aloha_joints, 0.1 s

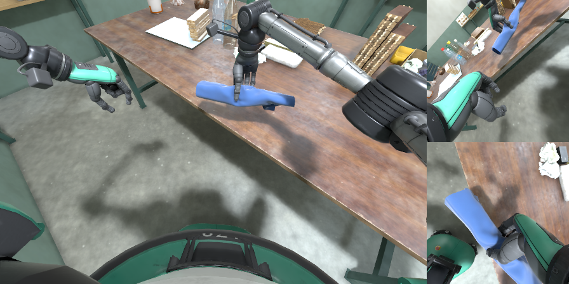R joints 80 14 -70 61 68 -96 44, 551 -47 154, -57 1 -82, 82 -2 -57, 28, tips 20 18 125, 19 63 127, 4 58 127, -13 55 122, -28 52 109. L joints 30 84 -25 114 99 -58 -23, 444 304 193, -1 -1 -100, -70 72 0, 20, tips 15 -22 124, 16 -72 125, 6 -43 74, -10 -41 66, -21 -39 60. Torso joints 284. Base. Head 4 52. Camera 110 6 526, 55 4 -83, 6 -100 0
[0.525, 1.463, -0.437, 1.990, 1.729, -1.016, -0.399, 0.21, 0.015, -0.022, 0.124, 0.016, -0.072, 0.125, 0.006, -0.043, 0.074, -0.010, -0.041, 0.066, -0.021, -0.039, 0.060, 1.404, 0.244, -1.217, 1.061, 1.182, -1.670, 0.771, 0.29, 0.020, 0.018, 0.125, 0.019, 0.063, 0.127, 0.004, 0.058, 0.127, -0.013, 0.055, 0.122, -0.028, 0.052, 0.109, 0.284, 0.000, 0.000, 0.000, 0.064, 0.903]

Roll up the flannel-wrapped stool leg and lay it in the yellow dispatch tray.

[0.523, 1.467, -0.437, 1.993, 1.731, -1.013, -0.399, 0.21, 0.015, -0.022, 0.124, 0.015, -0.071, 0.125, 0.006, -0.044, 0.074, -0.010, -0.041, 0.066, -0.021, -0.039, 0.059, 1.404, 0.246, -1.216, 1.065, 1.183, -1.671, 0.773, 0.13, 0.018, 0.053, 0.115, 0.020, 0.041, 0.119, 0.005, 0.046, 0.121, -0.012, 0.051, 0.120, -0.028, 0.052, 0.109, 0.284, 0.001, 0.005, 0.008, 0.064, 0.903]
